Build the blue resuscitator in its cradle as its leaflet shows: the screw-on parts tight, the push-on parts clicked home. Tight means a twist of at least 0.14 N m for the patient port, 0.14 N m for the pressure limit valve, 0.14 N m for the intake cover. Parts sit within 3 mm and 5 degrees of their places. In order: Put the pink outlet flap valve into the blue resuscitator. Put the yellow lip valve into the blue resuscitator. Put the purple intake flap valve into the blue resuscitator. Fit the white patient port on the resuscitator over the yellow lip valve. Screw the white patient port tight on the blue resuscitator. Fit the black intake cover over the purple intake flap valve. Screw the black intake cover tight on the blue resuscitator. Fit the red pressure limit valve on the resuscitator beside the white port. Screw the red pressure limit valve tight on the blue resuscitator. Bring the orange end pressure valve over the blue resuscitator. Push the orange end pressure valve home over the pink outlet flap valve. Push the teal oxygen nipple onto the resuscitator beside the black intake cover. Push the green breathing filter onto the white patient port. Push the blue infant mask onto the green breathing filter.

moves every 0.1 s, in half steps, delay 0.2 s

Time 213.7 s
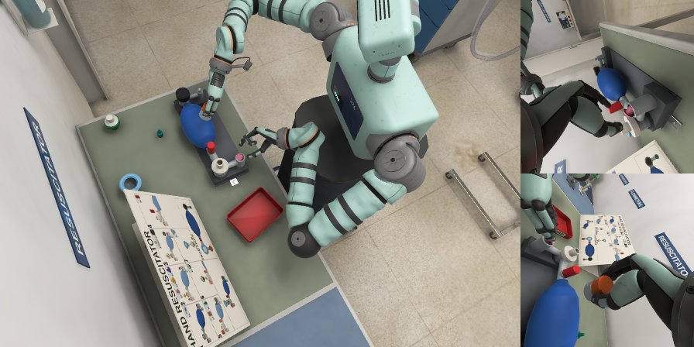C567 R484738400466591478491474404029t514518605i520559606m506559605e515727499 L512759377428553455553500415021t512484604i513438605m505464563e552742304

L491520490500496500500
L494514494
L499506497
hold
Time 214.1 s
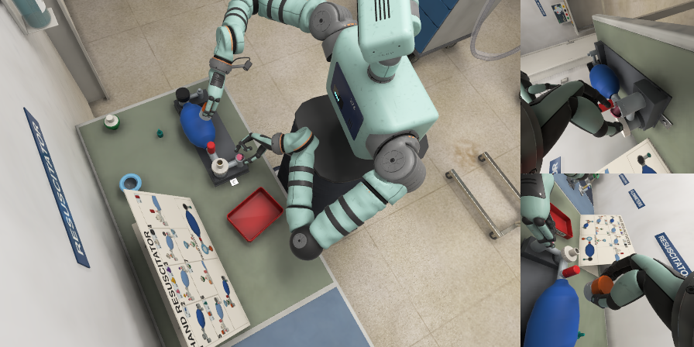C567 R484738400466591478491474404029t514518605i520559606m506559605e515727499 L510764375429552452556500417021t512484604i513438605m505464563e554743303

hold
L503500499
L503502499
L503502499
hold
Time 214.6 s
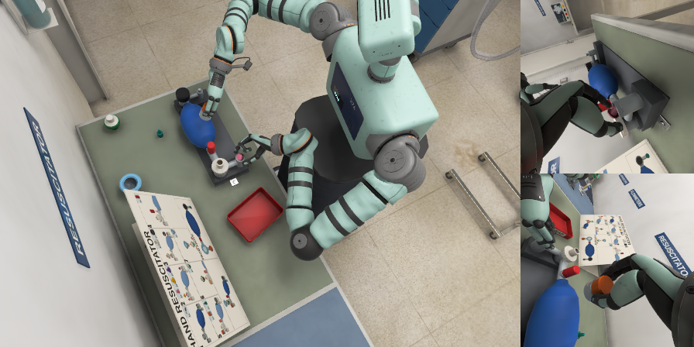C567 R484738400466591478491474404029t514518605i520559606m506559605e515727499 L509765375429552453556500417021t512484604i513438605m505464563e554743303

L503500499
Rt500517495i498490497
hold
hold
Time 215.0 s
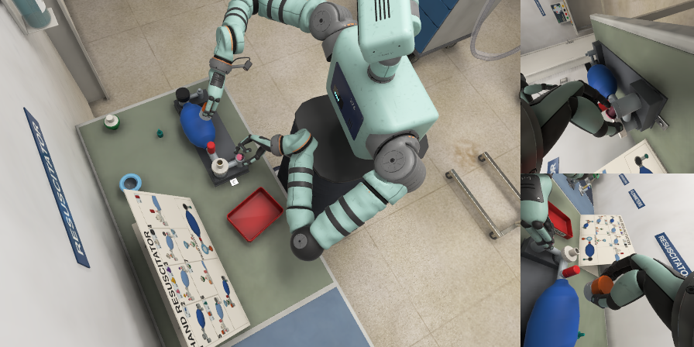C567 R484738400466591478491474404029t514518605i520559606m506559605e515727499 L509766374429552453556500417021t512484604i513438605m505464563e554743303

Lt500495500i500505500
hold
Lt500495500i500505500
Lt500496500i500501500
